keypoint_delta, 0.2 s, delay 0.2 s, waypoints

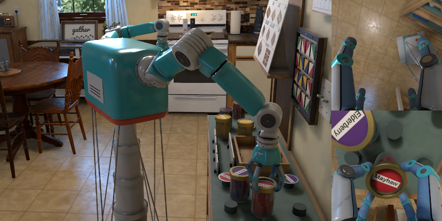R 284 574 988, 1 100 1, 72 1 -70, 67, tips 0 -41 123, 40 0 123, 0 39 123, -40 0 123. L -25 431 2066, 0 100 0, 88 0 -48, 126, tips 0 73 123, 73 0 123, 0 -73 123, -73 0 123. Base. Camera 687, -1 32 95, 100 2 0

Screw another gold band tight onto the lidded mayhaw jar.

R500505500551499512447501489t500512498i482500496m500483496r518500496 L500500500499500498501500501 B500500501
